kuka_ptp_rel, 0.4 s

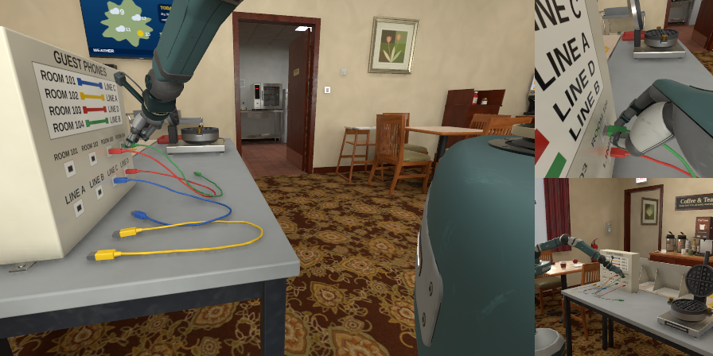R joints 10 62 60 6 60, 871 -106 923, 52 44 -73, 58 -81 -7, 2, tips 14 34 123, 18 56 126, 7 45 63. Torso joints 620. Base. Camera 153 235 1023, 56 -78 -28, -81 -59 0

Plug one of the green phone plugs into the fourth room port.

PTP_REL {A1 -0.93, A2 1.36, A3 -2.67, A4 1.42, A5 0.11}
GRIP(0.0)
SET_thumb({thumb_x 1.7, thumb_y 8.4, thumb_z -5.6})
SET_index({index_x 2.5, index_y -7.4, index_z -6.4})
SET_base({forward -0.1, left 0.0, turn_left -0.07})
